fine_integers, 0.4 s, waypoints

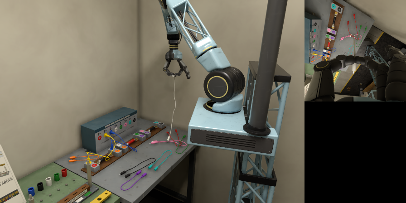R 380 -544 472, -9 12 -99, -99 -8 8, 0, tips 0 -12 158, 30 95 176, 0 7 160, -30 96 176. Base. Camera 78 1042 832, 26 -91 -32, -96 -28 1
38037,-54417,47189,-22760,21130,2248,0,0,-1241,15765,3034,9516,17587,0,688,16006,-3034,9567,17582,0,0,0

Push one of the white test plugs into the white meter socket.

37258,-55593,52672,-22762,21136,2228,0,0,762,14327,3034,9491,17597,0,-2435,13412,-3034,9549,17589,0,0,0
